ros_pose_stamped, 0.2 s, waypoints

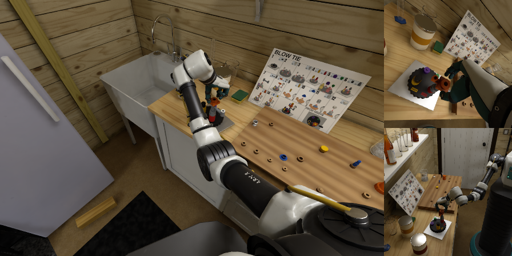R 582 -335 1082, 1 0 -100, 24 -97 0, 43, tips 15 17 124, 24 75 126, 6 75 126, -10 40 66, -21 39 59. Base. Head -21 48. Camera 66 -32 1548, 62 -24 -75, -36 -93 0
pose: {position: {x: 0.5822, y: -0.3348, z: 1.0824}, orientation: {x: 0.993, y: 0.121, z: 0.004, w: 0.001}}
gripper: {position: 0.0428}
thumb: {thumb_x: 0.0150, thumb_y: 0.0174, thumb_z: 0.1245}
index: {index_x: 0.0241, index_y: 0.0751, index_z: 0.1256}
middle: {middle_x: 0.0065, middle_y: 0.0754, middle_z: 0.1256}
ring: {ring_x: -0.0098, ring_y: 0.0405, ring_z: 0.0657}
little: {little_x: -0.0215, little_y: 0.0393, little_z: 0.0594}
base: {forward: 0.0000, left: 0.0000, turn_left: 0.000}
head: {pan: -0.367, tilt: 0.839}

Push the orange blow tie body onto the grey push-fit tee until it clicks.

pose: {position: {x: 0.5813, y: -0.3335, z: 1.0968}, orientation: {x: 0.993, y: 0.121, z: 0.001, w: 0.000}}
gripper: {position: 0.0209}
thumb: {thumb_x: 0.0150, thumb_y: 0.0292, thumb_z: 0.1245}
index: {index_x: 0.0241, index_y: 0.0629, index_z: 0.1256}
middle: {middle_x: 0.0065, middle_y: 0.0626, middle_z: 0.1256}
ring: {ring_x: -0.0099, ring_y: 0.0406, ring_z: 0.0657}
little: {little_x: -0.0212, little_y: 0.0393, little_z: 0.0591}
base: {forward: 0.0001, left: 0.0000, turn_left: 0.000}
